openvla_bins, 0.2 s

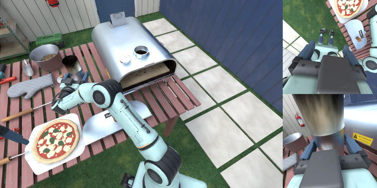R -360 -114 794, 7 -78 62, 100 6 -4, 94. L -316 156 316, 0 58 82, 32 -77 55, 94. Camera 790, 0 -58 -82

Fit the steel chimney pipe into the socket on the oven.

129 126 129 128 128 128 255 128 128 128 128 128 128 255
